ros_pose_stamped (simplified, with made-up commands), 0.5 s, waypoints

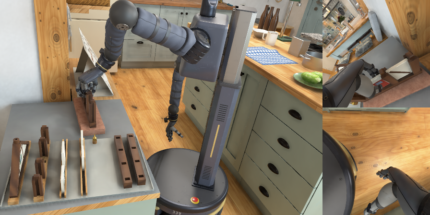R 121 -309 288, -65 17 -74, 69 -29 -67, 96, tips 15 -12 123, 21 106 124, 4 106 125, -13 107 122, -28 104 102. L 502 280 823, 1 1 -100, -79 -61 -1, 22, tips 15 -29 124, 24 -66 126, 6 -65 125, -10 -40 61, -21 -39 56. Base. Camera -10 1325 1413, 14 -87 -48, -97 -22 12
right_pose: {position: {x: 0.1214, y: -0.3095, z: 0.2881}, orientation: {x: -0.768, y: -0.531, z: 0.236, w: 0.270}}
right_gripper: {position: 0.0960}
right_thumb: {thumb_x: 0.0149, thumb_y: -0.0120, thumb_z: 0.1231}
right_index: {index_x: 0.0211, index_y: 0.1057, index_z: 0.1242}
right_middle: {middle_x: 0.0040, middle_y: 0.1063, middle_z: 0.1253}
right_ring: {ring_x: -0.0125, ring_y: 0.1067, ring_z: 0.1216}
right_little: {little_x: -0.0282, little_y: 0.1044, little_z: 0.1022}
left_pose: {position: {x: 0.5020, y: 0.2803, z: 0.8233}, orientation: {x: -0.897, y: 0.443, z: -0.002, w: 0.004}}
left_gripper: {position: 0.0218}
left_thumb: {thumb_x: 0.0149, thumb_y: -0.0286, thumb_z: 0.1245}
left_index: {index_x: 0.0237, index_y: -0.0656, index_z: 0.1258}
left_middle: {middle_x: 0.0062, middle_y: -0.0651, middle_z: 0.1250}
left_ring: {ring_x: -0.0100, ring_y: -0.0402, ring_z: 0.0615}
left_little: {little_x: -0.0214, little_y: -0.0389, little_z: 0.0559}
base: {forward: 0.0000, left: 0.0000, turn_left: 0.000}

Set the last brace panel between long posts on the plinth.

right_pose: {position: {x: 0.1212, y: -0.3094, z: 0.2882}, orientation: {x: -0.768, y: -0.531, z: 0.236, w: 0.270}}
left_pose: {position: {x: 0.5018, y: 0.2806, z: 0.9229}, orientation: {x: -0.897, y: 0.443, z: -0.002, w: 0.004}}
left_gripper: {position: 0.0223}
left_thumb: {thumb_x: 0.0149, thumb_y: -0.0279, thumb_z: 0.1245}
left_index: {index_x: 0.0237, index_y: -0.0658, index_z: 0.1258}
left_middle: {middle_x: 0.0061, middle_y: -0.0654, middle_z: 0.1250}
left_ring: {ring_x: -0.0100, ring_y: -0.0402, ring_z: 0.0660}
left_little: {little_x: -0.0211, little_y: -0.0391, little_z: 0.0589}
